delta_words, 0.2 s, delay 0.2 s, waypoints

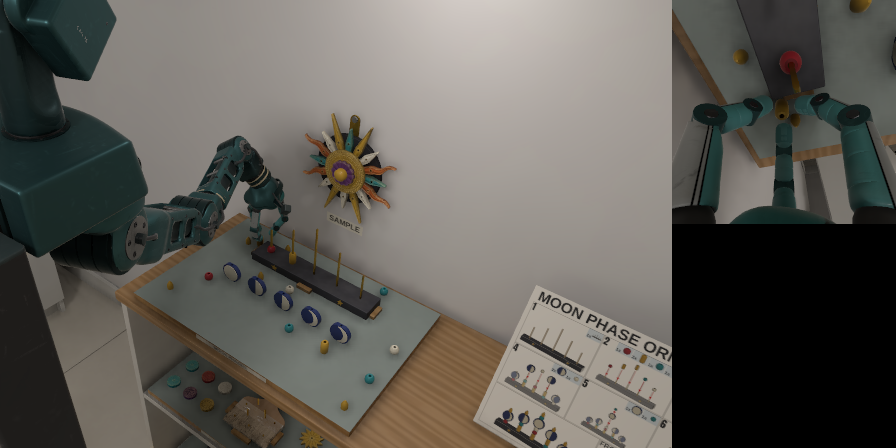R -119 875 1166, -2 100 -1, -98 -2 -19, 26, tips 0 -22 153, 18 11 152, -18 10 152. Base. Camera 952, 5 58 81, 100 -8 0

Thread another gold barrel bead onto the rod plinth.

R left 8 down 2 away 12 ccw 6 tipleft 1 open 1t500500500i500501500m500501500 B500500500
